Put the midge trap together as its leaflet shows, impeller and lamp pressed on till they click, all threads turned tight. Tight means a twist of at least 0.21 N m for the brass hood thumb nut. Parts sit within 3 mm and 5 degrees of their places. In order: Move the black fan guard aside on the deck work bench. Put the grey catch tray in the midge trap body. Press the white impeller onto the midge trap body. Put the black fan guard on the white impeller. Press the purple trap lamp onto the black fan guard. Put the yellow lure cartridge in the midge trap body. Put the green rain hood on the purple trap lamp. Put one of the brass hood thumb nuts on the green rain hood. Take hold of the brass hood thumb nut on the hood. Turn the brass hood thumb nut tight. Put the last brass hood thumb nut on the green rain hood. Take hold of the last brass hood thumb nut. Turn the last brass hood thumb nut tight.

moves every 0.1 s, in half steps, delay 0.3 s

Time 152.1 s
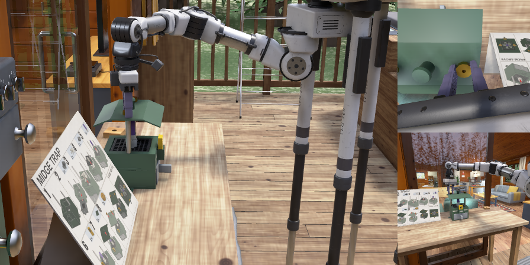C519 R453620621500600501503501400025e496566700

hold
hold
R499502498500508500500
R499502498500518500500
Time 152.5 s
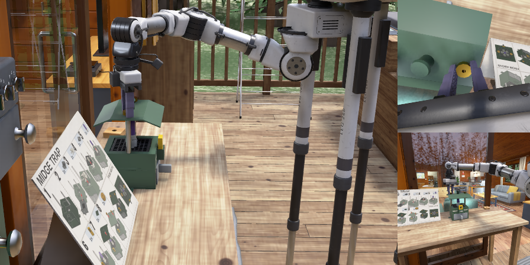C519 R453620621500600501541501409025e495568700

R500502500500518500500
hold
hold
R500502500500502500525
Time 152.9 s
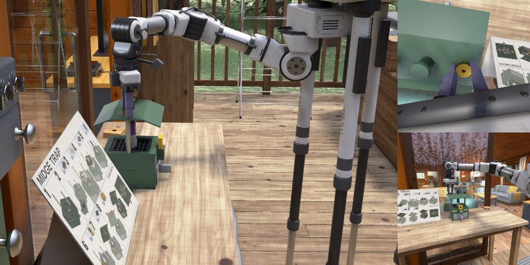C519 R453620621500600501534501406025e495568700

hold
hold
hold
hold
hold
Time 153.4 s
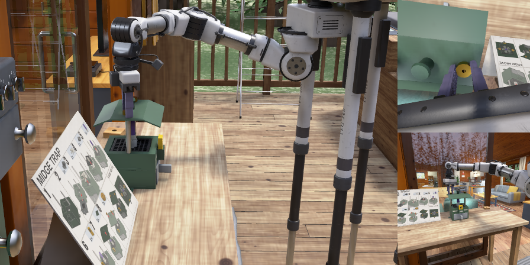C519 R453621620500600501533501406038e495568700

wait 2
R500470500
R504440501
R517422508
R530420517
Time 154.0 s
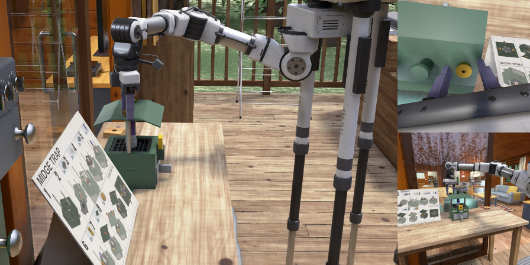C519 R453620621500600501532501405050e496567700

R546432531
R558448537e514476550
R553462533e506496544
R540474524e502502530
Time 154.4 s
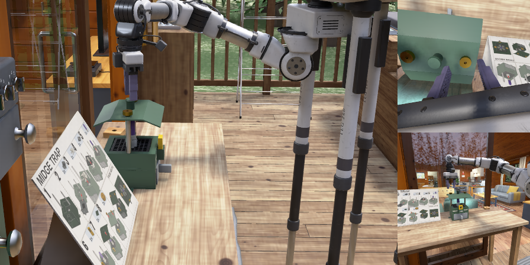C519 R458604623499600500532501405050e499558704

R522488512
R507496504
hold
hold
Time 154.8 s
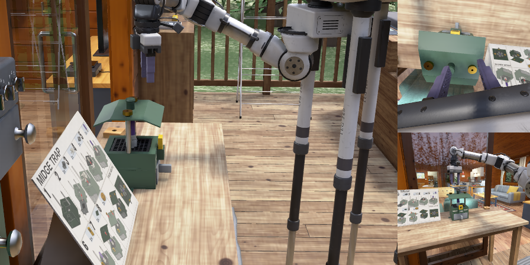C519 R468596629499600500532501405050e500557711

hold
hold
R500500500500498500500
hold
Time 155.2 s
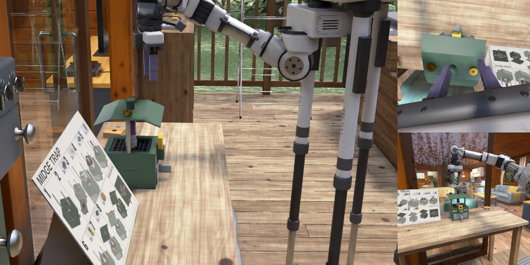C519 R468596629500600500532501405050e500557711

hold
hold
hold
hold
hold
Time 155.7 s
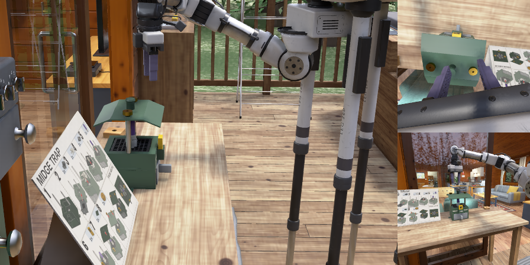C519 R468596629500600500533501406050e500557711

hold
hold
hold
hold
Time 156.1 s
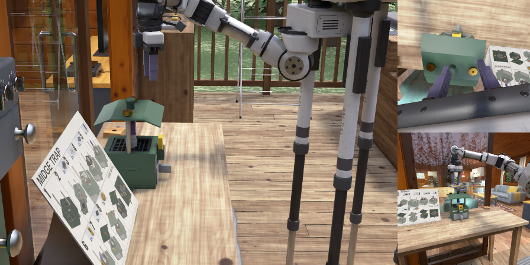C519 R468596629500600500533501406050e500557711

hold
hold
hold
hold
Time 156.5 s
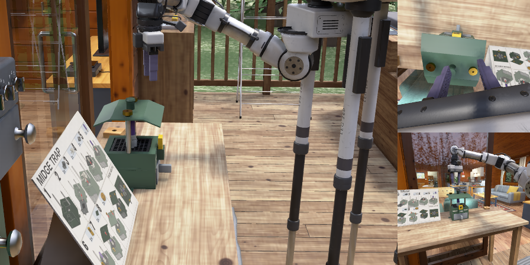C519 R468596629500600500533501406050e500557711

done
